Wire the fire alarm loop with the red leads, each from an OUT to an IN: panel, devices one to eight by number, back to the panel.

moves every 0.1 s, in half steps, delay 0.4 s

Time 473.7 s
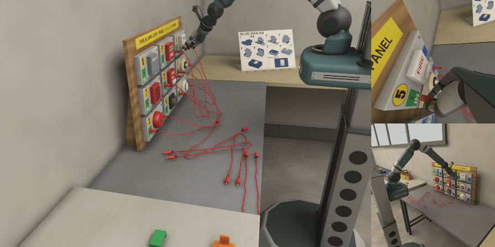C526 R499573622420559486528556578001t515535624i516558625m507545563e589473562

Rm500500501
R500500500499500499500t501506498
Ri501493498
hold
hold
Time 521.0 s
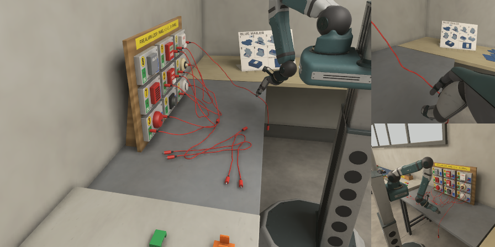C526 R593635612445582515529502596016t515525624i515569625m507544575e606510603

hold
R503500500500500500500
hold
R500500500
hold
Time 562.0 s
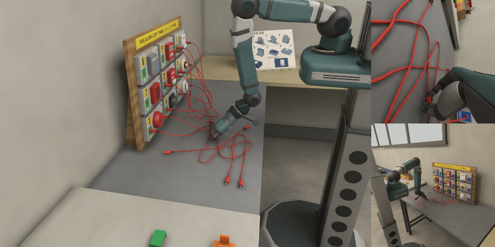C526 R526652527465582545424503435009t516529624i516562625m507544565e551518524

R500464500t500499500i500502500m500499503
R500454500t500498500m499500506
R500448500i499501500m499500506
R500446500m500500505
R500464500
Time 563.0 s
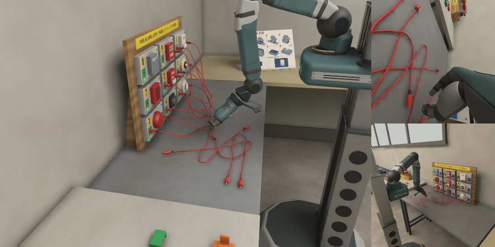C526 R526637527465582545424503435012t515528624i515567625m507543572e556503524

R500476589485538492500i500501500
R501472608483544491500
R501474610483546494500
R501482608483546494500
R501494608483544494500
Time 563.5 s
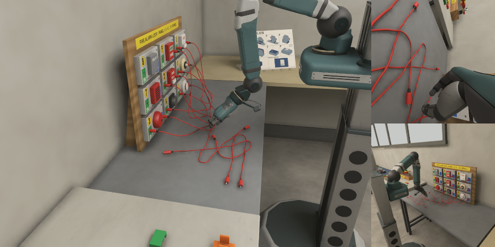C526 R526636531469584545420502440012t515528624i515566625m507543574e557501527

R503508601486540494500
R503520589489534497500
R503536562493524498500
R501544537497512500500
R502530517500504500500
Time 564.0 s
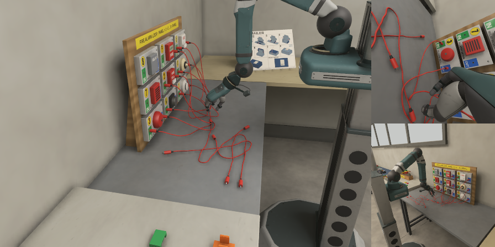C526 R527631559493592538402502478013t515527624i515567625m507543574e564493547

R503510506500502500500
hold
R500500500
hold
hold
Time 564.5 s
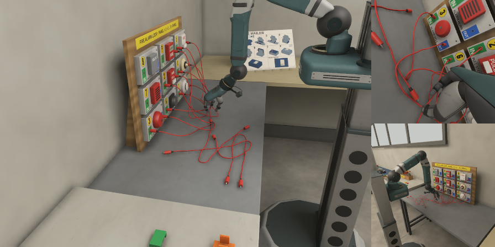C526 R527640573501594533400503497013t515527624i515567625m507543574e563500557

hold
R493516493497502500500t500498500i500502500
R488532487492504500500t500496500i500503500
R488538484492506500500
R489534485493504501500
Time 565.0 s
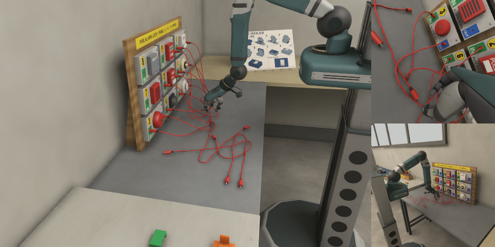C526 R528640573501594533400503497013t515527624i515567625m507543574e563500557

R493530490496502501500
R495526494
R497520497
R500514497499500499500
R500508500
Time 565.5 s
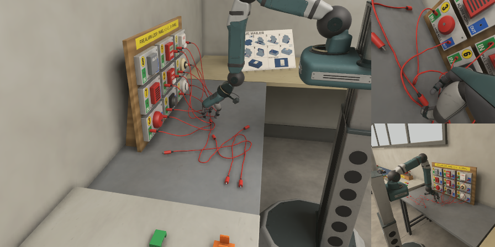C526 R525648570503596527400502501018t515523624i515570625m507543574e560507556

R500504500
R500504500500500500500
Rt500504501i500497501
hold
Rt500504500i500496500
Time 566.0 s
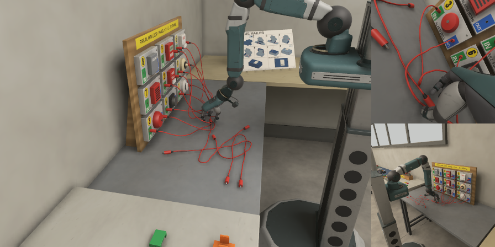C526 R524652569503596527400503501018t515523624i515570625m507543574e558511556

Rt500505500i501493500
Rt500505500
Ri501493500
Rt500504500i501491499
Rt500505500i501491499
Ri501491499
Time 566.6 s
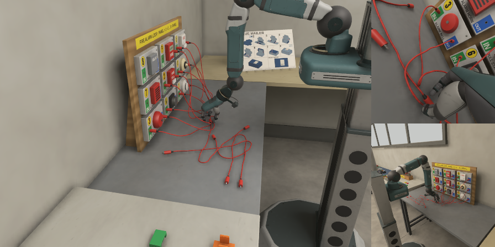C526 R524652569502596527400502501011t515529624i515567626m507543574e558511556

Rt499505500i501492499
Rt500501500i501495499
Rt500504499i501492498m500500499
Rt500505499m500500498
Rm500500497
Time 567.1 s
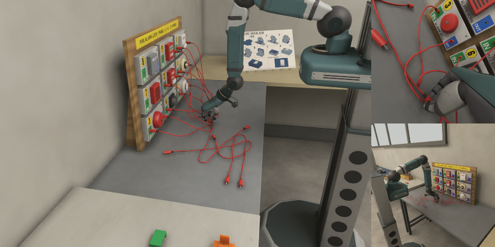C526 R524651569502596527400502501003t516534625i515561627m507543574e558511556

hold
hold
R503506497513484499500
R502506496525468501500
R500506494532462503500
R499506493535462506500
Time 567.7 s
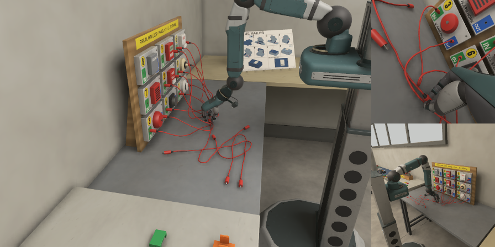C526 R524651569502596527400502501001t515535625i515560627m507543572e558511556

R499508493535464509500
R499508493536468510500
R500508494538470514500
R500508494536474516500
R500506497525484510500
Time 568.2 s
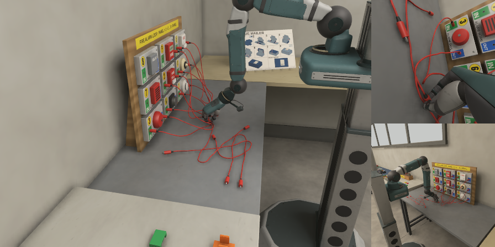C526 R523652569492589544402502479001t515535625i516559627m507543571e556515554

hold
hold
R500502500500500500500
hold
hold
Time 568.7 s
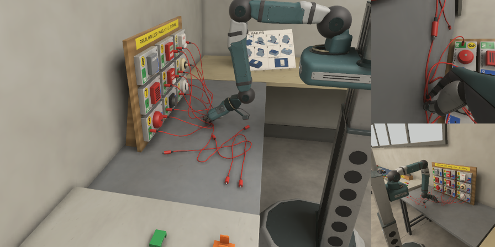C526 R522652568468568565411502454002t514534625i516558626m507543571e554525552

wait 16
Rt502510497i502489497m500500499
Rt502514495i502485495m500500497
R500500500t502517494i503482494
R501492501t503517494m500500497
R503482500m500500497
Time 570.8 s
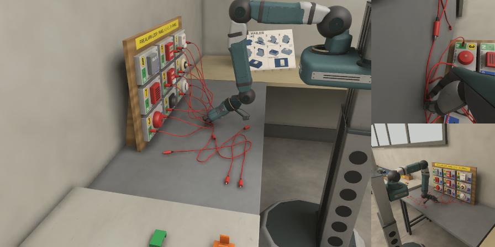C526 R522652568467568566412502453002t514534625i516558626m507543571e554525552

R504476502t502513496i502486495m500500497
R504476502t502509498i502490497m500500497
R503478503m500501498
R504480504
R503488503500500500500t501510497
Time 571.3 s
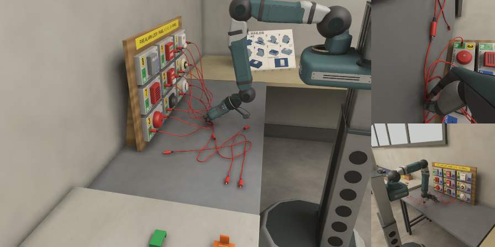C526 R523650568467568566412502453000t514535625i516558627m507543567e554523552

R501494501
hold
hold
R503484500
R506466497
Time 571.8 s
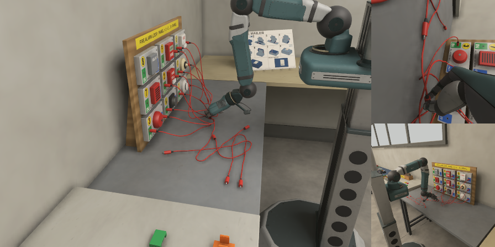C526 R523645568467568566411503454002t515534625i516558627m507544564e555518552

R516454496
R524450497503498497500
R522452504509494492500
R516460515516490485500
R509466524524484478500
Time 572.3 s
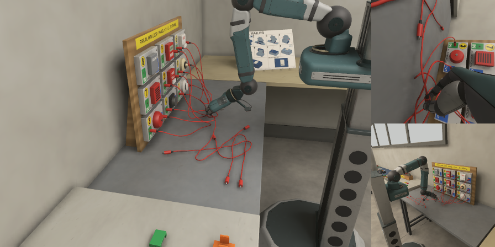C526 R525640568467568566411503454002t515534625i516558627m507544564e556514552

R504472531527480476500
R503476533528478474500
R503478533528476474500
R501480534527476473500
R500484535524476473500
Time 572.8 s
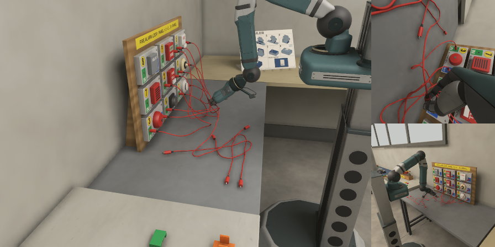C526 R529628571469562572418521447002t515534625i516558627m507544564e561500552

R498488537524474473500
R497490538524472473500
R496496537521472473500
R491500538518474475500
R486504538516476479500
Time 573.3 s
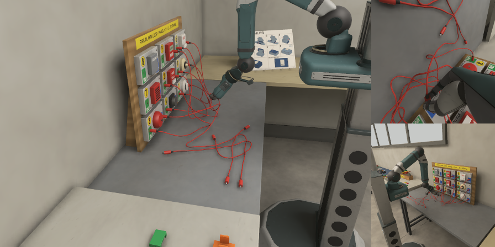C526 R529623581465551579441553439002t515534625i516558627m507544564e568491554

R477506534514478482500
R468510530509484486500
R461516525505488490500
R451520523503492494500
R442522520501494499500
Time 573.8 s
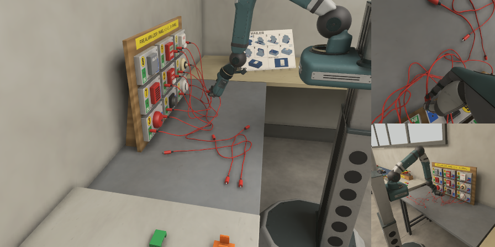C526 R527622589457546578468573440002t515534625i516558627m507544564e571489558

R440524517
R437526517500498500500t501511497i501488496
R436526516500498500500t502512496i502487495
R436524516500498500500t502511497i502488496m500500499
R438524516500498500500t502513497i502487496
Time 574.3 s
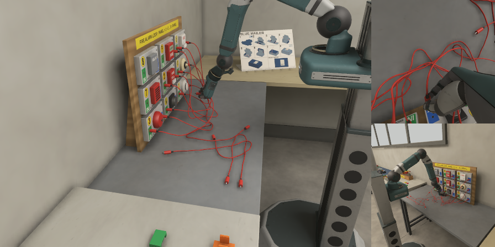C526 R513627597452545575481578441002t515534625i516558627m507544564e567495560

R443522514t502514496i502486495m500501499
R464514508t501515495i502484494
R487504501t501514496i502485495
Rt501510497i502490497
hold
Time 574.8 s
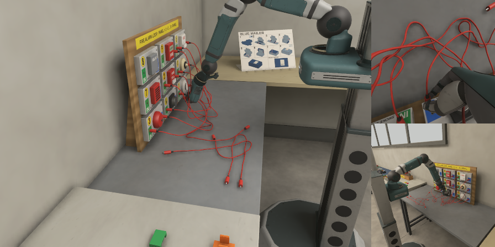C526 R495635602451546574483578440001t515535625i516558627m507544564e562507561

Rm500499501
hold
hold
R493498498503494500500
R485496498507490499500
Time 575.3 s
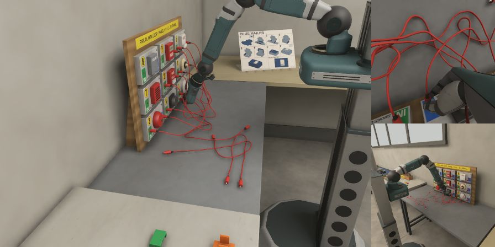C526 R492636602450546574483578440002t515534625i516558627m507545563e560511561

R482498501504492499500
R486500502
R491500502
R496500501
R496500501
R496500501503498500500
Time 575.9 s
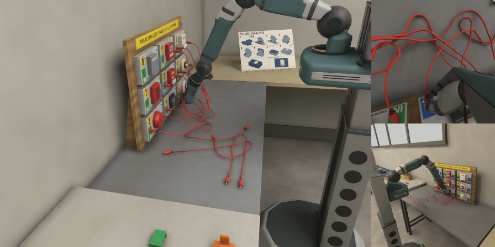C526 R490635602447544573486580442002t515534625i516558627m507544564e560512561

R499500501503496500500t501511497i501489496
R499500501504496502500t501512497i502487496
R497502503504498504500t501514496i502486495m500501499
R497502503501502507500t501515495i502485495
R496498501494508503500t501516495i502483494
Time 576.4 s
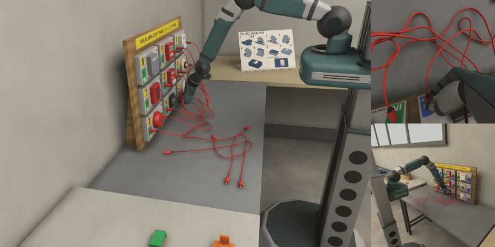C526 R488635603446543572487580442001t515534625i516558627m507544564e560513561

R494496500489512497500t501518494i502482493
R494496500493506493500t501517494i503482493
R496498501499498493500
R497498503503496497500
R497500503504496504500
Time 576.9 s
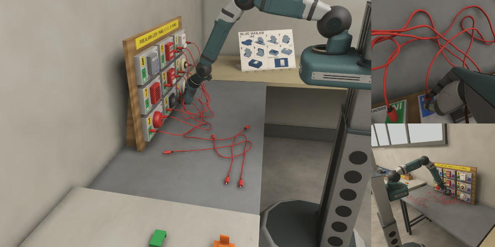C526 R488635603446542573484580442001t515535625i516558627m507545563e559513561

hold
hold
hold
R497502503504498504500
R497502503508494509500
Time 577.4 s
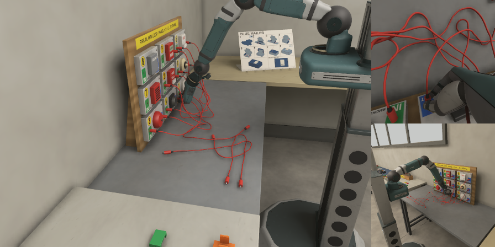C526 R488635603447544573486580441001t515535625i516557626m507545563e560513561

R498502504511492506500
R498502504508490500500
R497498503502494493500
R493494501493502490500
R492494500489512494500
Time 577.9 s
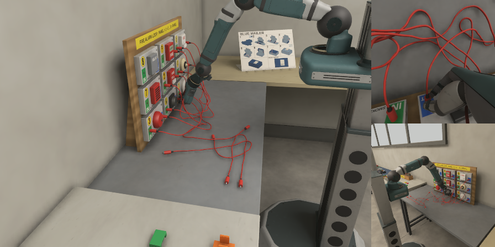C526 R488635603444540573485581443001t515535625i516557626m507545563e559513561

R492496500489516499500
R494500500495508507500
R497502503505500512500
R497502503508494506500
R497500503507492499500
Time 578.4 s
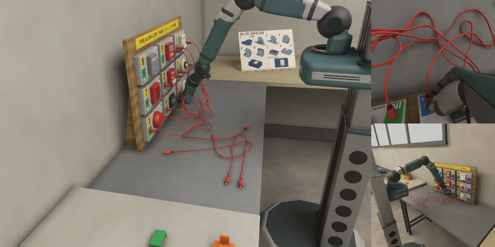C526 R488635603446544572488581442001t515535625i516557626m507545563e560513561

R497498503504494499500
hold
hold
R497500503t501515495i502484494
R499500501t501507497i501494497m500500502
